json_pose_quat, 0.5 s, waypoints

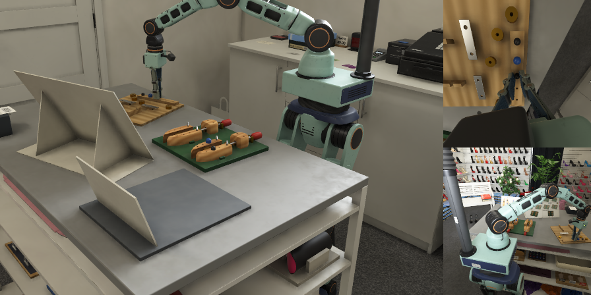R 389 -544 42, 0 0 -100, -84 -55 0, 14. Base. Camera 1461 1073 638, -61 -68 -40, -75 66 1
{"arm": {"position": [0.389, -0.544, 0.042], "rotation": [0.002, -0.880, 0.475, 0.001], "gripper": 0.014}, "base": [0.000, 0.000, 0.000]}

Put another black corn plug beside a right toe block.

{"arm": {"position": [0.395, -0.538, 0.072], "gripper": 0.008}}
